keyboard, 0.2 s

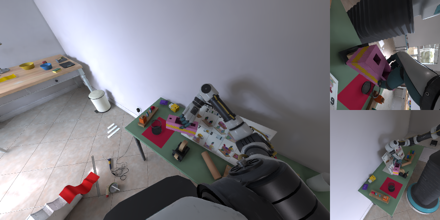R 106 537 407, -47 86 18, -35 0 -94, 35, tips 14 14 124, 15 82 126, 6 45 62, -10 43 56, -22 42 51. Base. Head -25 46. Camera 769, 0 72 69, 100 0 0

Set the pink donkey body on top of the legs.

> x15 thumb 1 0 0 B -35 -24 -2.2
